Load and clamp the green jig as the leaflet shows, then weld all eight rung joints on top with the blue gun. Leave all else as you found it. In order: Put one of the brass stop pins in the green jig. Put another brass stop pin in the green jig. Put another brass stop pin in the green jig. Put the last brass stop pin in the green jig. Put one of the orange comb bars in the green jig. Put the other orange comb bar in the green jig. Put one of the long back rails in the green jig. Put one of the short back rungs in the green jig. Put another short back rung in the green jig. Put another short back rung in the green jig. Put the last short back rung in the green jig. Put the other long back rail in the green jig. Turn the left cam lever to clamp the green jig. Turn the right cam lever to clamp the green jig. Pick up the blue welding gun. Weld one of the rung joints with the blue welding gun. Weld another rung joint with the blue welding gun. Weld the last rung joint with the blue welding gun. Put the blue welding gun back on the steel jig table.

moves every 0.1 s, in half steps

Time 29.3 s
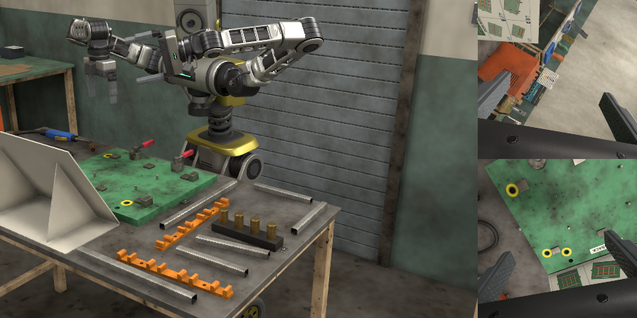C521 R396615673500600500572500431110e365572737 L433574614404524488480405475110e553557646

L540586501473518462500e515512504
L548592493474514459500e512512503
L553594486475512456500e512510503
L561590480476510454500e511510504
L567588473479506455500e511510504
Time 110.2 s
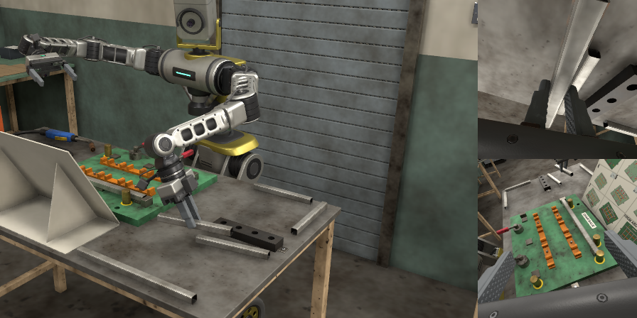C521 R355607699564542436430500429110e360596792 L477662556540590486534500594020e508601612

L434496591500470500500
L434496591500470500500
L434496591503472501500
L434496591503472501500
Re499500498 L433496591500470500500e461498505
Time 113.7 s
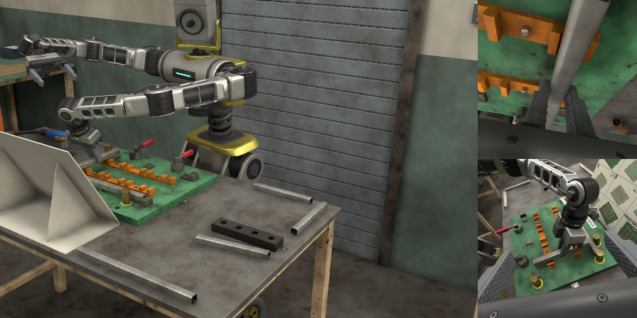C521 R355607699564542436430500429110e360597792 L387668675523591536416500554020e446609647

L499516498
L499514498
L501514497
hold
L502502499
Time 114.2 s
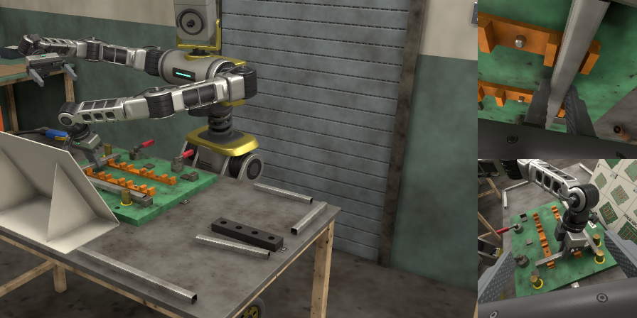C521 R355607699564542436430500429110e360597792 L387672675523591536416500554020e445611648

hold
hold
L502502499499500498514
hold
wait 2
L499484498
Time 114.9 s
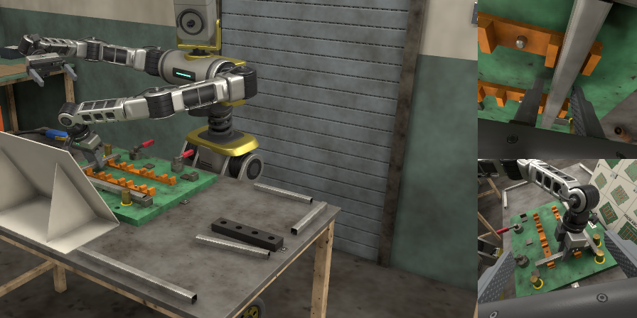C521 R355607699564542436430500429110e360597792 L387672675523591535416500554034e445611648

L501456497
L517446481496506506503
L546458452491518513500e549454426
L567472431488526517500
L576484422489528519500
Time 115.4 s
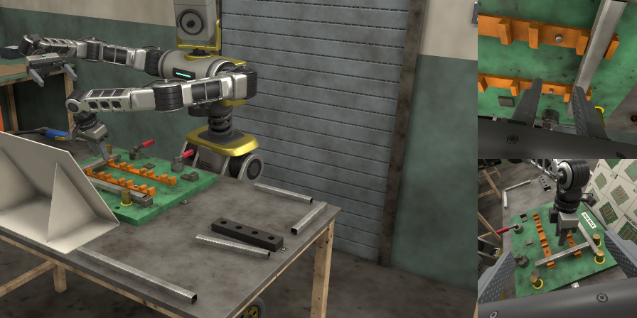C521 R355607699564542436430500429110e360597792 L396662666519594527423497564037e455601634

L577490419489528519500
L577492419486530518500
L578492421486530518500
L579494423487530519500
L581492429487530519500
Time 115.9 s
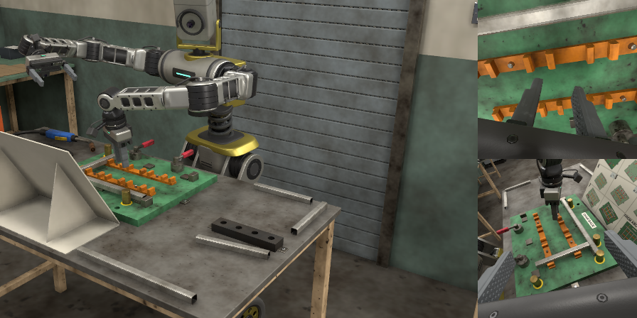C521 R355607699564542436430500429110e360597792 L415659646508599513442494581037e482596617

L586492438490530520500
L591490448491528519500
L595490457492528521500
L598490465494528520500
L602492472496526520500
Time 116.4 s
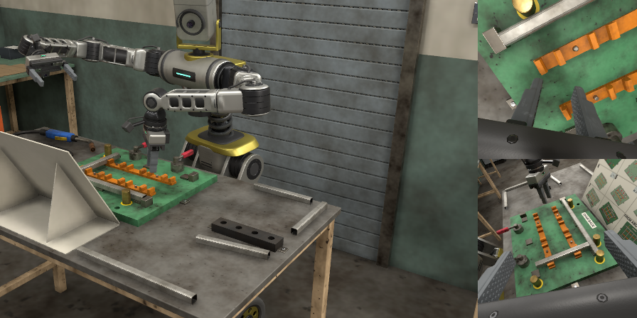C521 R355607699564542436430500429110e360597792 L443656631487599504471493595037e520597613

L603492478497526521500
L603492485497526521500
L605490488499526521500
L605490493500526520500
L604492495500524518500
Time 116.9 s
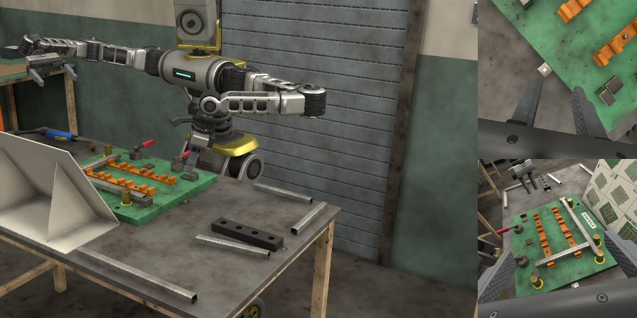C521 R355607699564542436430500429110e360597792 L471654627468595507497492600037e560602632

L606492499500524518500e597526622
L606490501500524520500e580532628
L605490503500524520500e558534623
L607492507502526519500e539530612
L608492509502526519500e524526597
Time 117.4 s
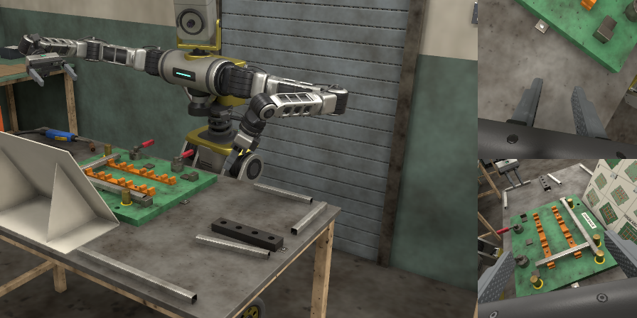C521 R355606699564542436430500429110e360597792 L500651627453587516521494598037e580611666

L609490511504524518500e513524580
L607490511503524516500
L605492512503524516500
L603492516503522516500e505480539
L598492516503520516500e507452523
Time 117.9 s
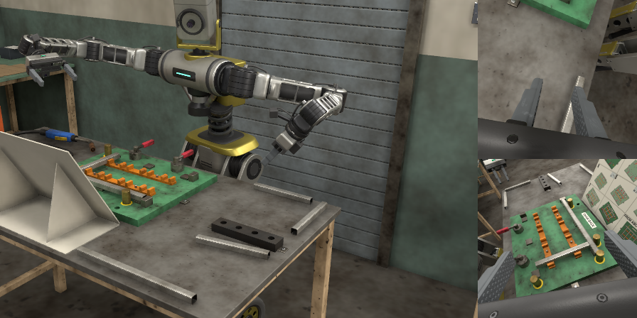C521 R355607699564542436430500429110e360597792 L529649631443577529543498590037e582613684

L591492515504520514500e506448513
Re499500498 L573492510502516510500e503454501
L552494507503512507500e503460496
L531498505502508504500e500470496
hold
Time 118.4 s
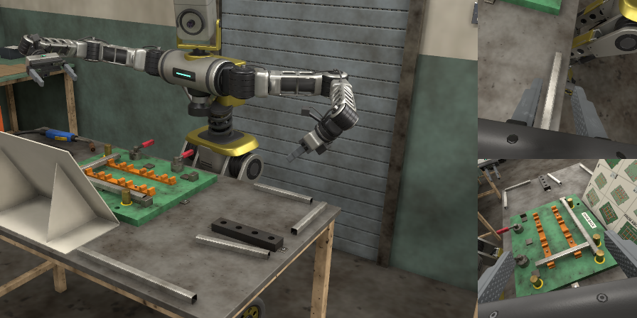C521 R355607699564542436430500429110e360597792 L546647634440571538554501584037e583601685

hold
hold
hold
hold
L493522503e499484494
L485548509e499486494
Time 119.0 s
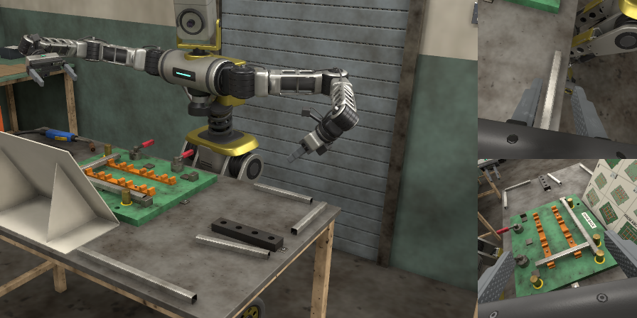C521 R355607699564542436430500429110e360597792 L546649634441571538554500584037e583600685

L478568515e500500500
L476578516e501518497
L482574513502500499500
L488564508
L494556505500498500500
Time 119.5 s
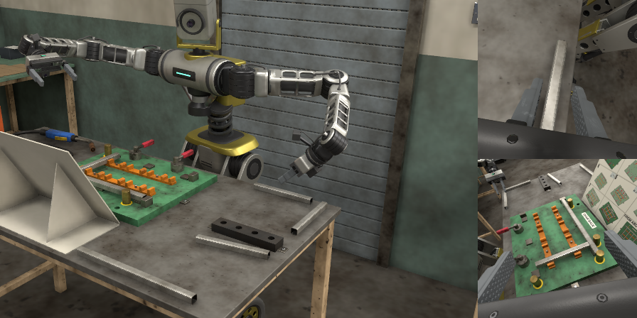C521 R355607699564542436430500429110e360597792 L541666638441570539554499584037e583603683

L497552504
L500544500
L501532497
L500516500
hold
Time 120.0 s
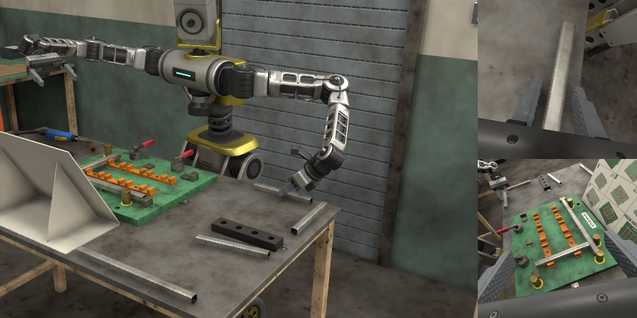C521 R355607699564542436430500429110e360597792 L540678638440570538554500584037e583606680

L500500500
L502500499500500500463
hold
hold
hold
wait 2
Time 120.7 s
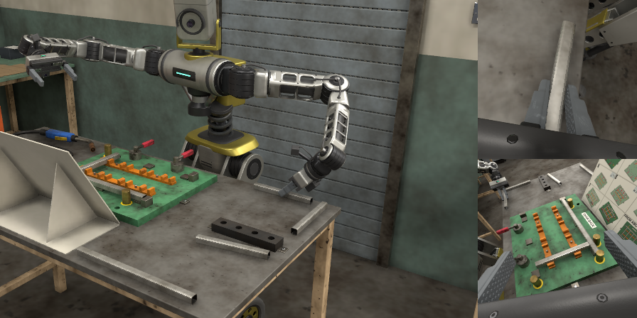C521 R355607699564542436430500429110e360597792 L541678638440570538554500584020e583606680

L498472501e501496513
L497442499
L490418498500498500500
L476408496500494500500
L445430486500488500500
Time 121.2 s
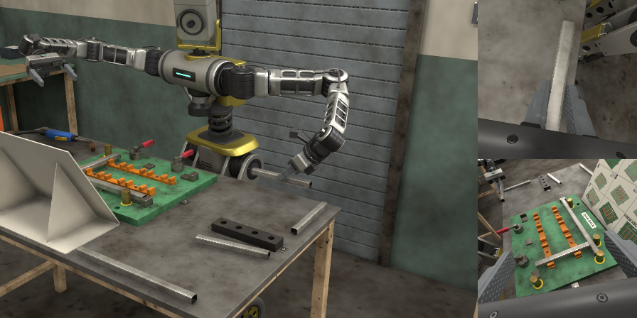C521 R355607699564542436430500429110e360597792 L538662637440571537552500586020e583601685

L415462478501480502500e500504496
L397486473501476502500
L394496472501474502500
L392500473501474502500
L392502473498474501500
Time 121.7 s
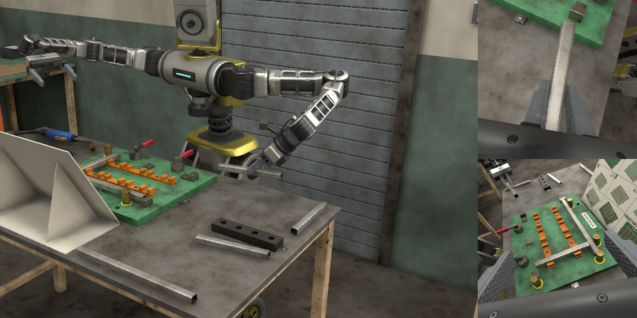C521 R355607699564542436430500429110e360597792 L511657631433571524532499595020e583601679

L394502472498472501500
L393500471500472500500e486502433
L394502472500472500500
L394502477498472501500
L399500483498474501500
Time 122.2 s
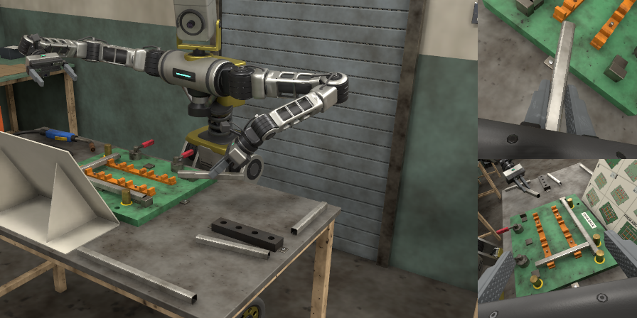C521 R355607699564542436430500429110e360597792 L482658624430571506507499600020e578599660

L404500488498474501500
L409500494498474501500
L415500502499474503500
L418500505501476502500
L418500510500474500500
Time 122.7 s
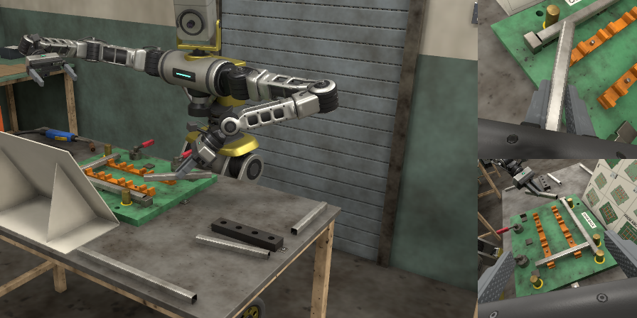C521 R355607699564542436429500429110e360597792 L458658623431571489484499599020e566601638

L418500514498472501500
L416500524498470501500e397528418
L413500536501466502500e367532419
L411498546499464503500e341542429
L417500559501462502500e321550449
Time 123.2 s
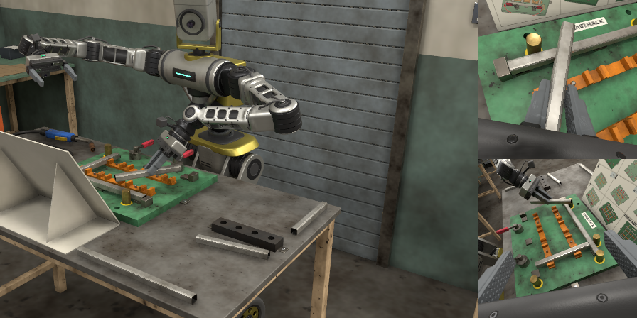C521 R355607699564542436429500429110e360597792 L435659631437571469455500589020e533611616

L425500566500462500500e307548476
L430500573500464500500e308546504
L432500576500466500500e312526529
L435502577500466500500e319494548
L439502573500468500500e340474560
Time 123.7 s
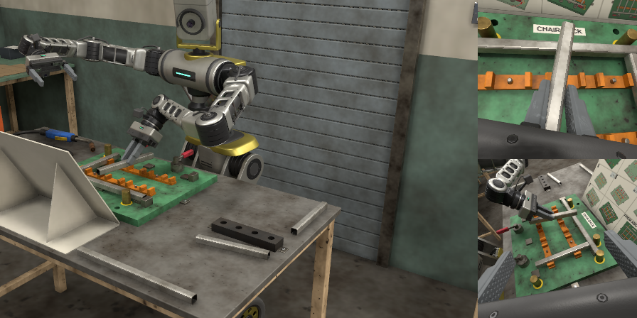C521 R355607699564542436430500429110e360597792 L415659651452571449427500569020e482619619

L447502567500472500500e372470562
L460508552500478500500e407474557
L475516532500486500500e444476540
L487514515501494502500e475486518
L496506506e492492506
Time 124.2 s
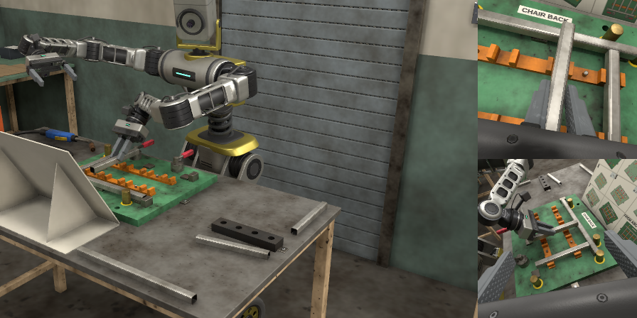C521 R355607699564542436430500429110e360597792 L405662662462571441416500554020e459613631

Le498496501
hold
hold
L498514501499500498500e494496505
L498530501e489490510
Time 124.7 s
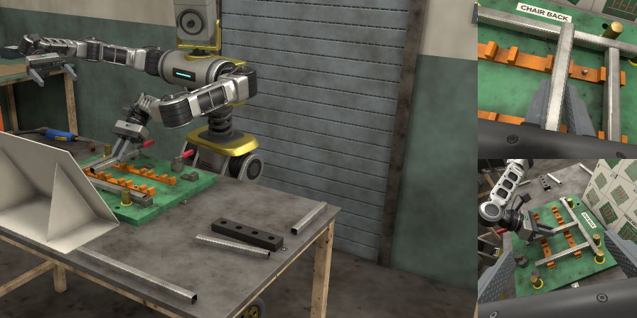C521 R355607699564542436430500429110e360597792 L405664663462571441416500555020e459612632

L498530501e489490510
L499524498e494492505
L499520498e493494508
L499516498e495494504
L500510500e495494504
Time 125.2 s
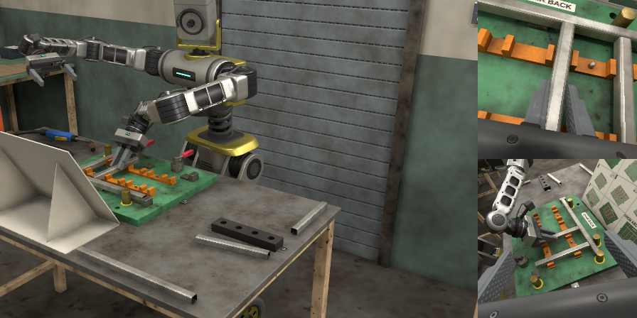C521 R355607699564542436430500429110e360597792 L405670662462571441416500554020e457610633

Le498496501
L500502500500500500500
hold
L500502500502500499514
hold
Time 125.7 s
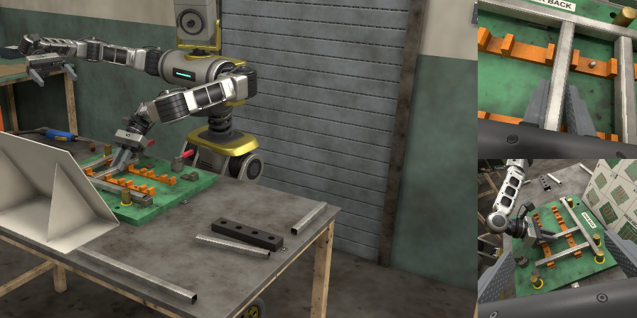C521 R355607699564542436429500429110e360597792 L405671662461570440416500554022e456609633

hold
hold
L500494500
L501472497e496466502
L506450493500500500503e503444492
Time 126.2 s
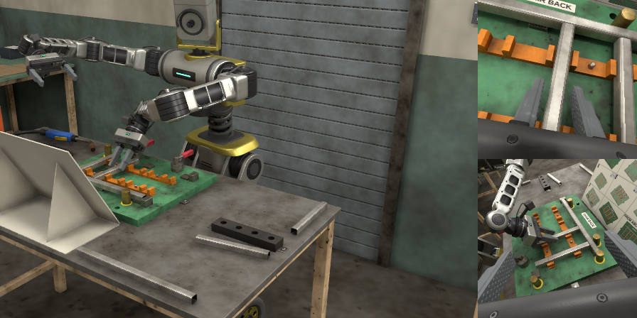C521 R355607699564542436430500429110e360597792 L405668662462571441416500554034e456606633

L525450468503500496500e534450469
L548464438508500494500e572464442
L560480421512500492500e596468432
L563488417512500492500
L565494417512498492500
